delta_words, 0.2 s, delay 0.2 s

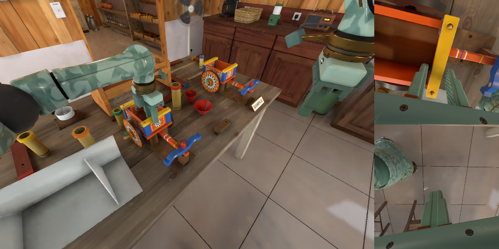R 269 220 266, 1 100 1, 50 -1 87, 0. L -131 382 419, -1 100 0, 72 0 -70, 30. Base. Head 0 45. Camera 549, 0 71 71, 100 0 0

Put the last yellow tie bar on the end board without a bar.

R right 0 L left 1 up 26 tipaway 0 B500500500
